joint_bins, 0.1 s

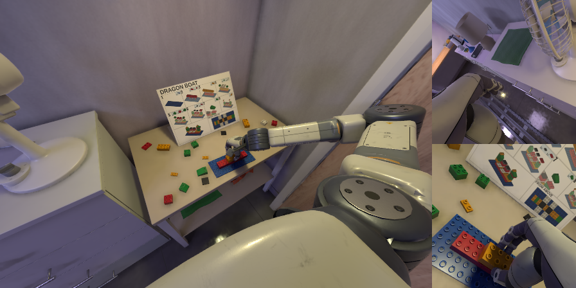R joints 69 79 -98 128 31 -52 71, 447 -313 51, 0 0 -100, 100 1 0, 26, tips 15 25 124, 23 66 125, 5 65 126, -10 43 56, -22 42 51. L joints -4 143 56 115 124 -115 112, 323 242 521, -5 4 -100, -45 -89 -2, 96, tips 15 12 123, 21 -106 124, 4 -106 125, -13 -107 122, -28 -104 102. Torso joints 631. Base. Head -29 48. Camera 118 -38 601, 58 -33 -74, -49 -87 0

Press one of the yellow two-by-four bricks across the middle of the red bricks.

128 128 128 129 127 128 128 29 128 128 128 128 128 128 128 128 128 128 128 128 128 128 128 128 128 128 128 128 128 128 255 128 128 128 128 128 128 128 128 128 128 128 128 128 128 128 128 128 128 128 128 128
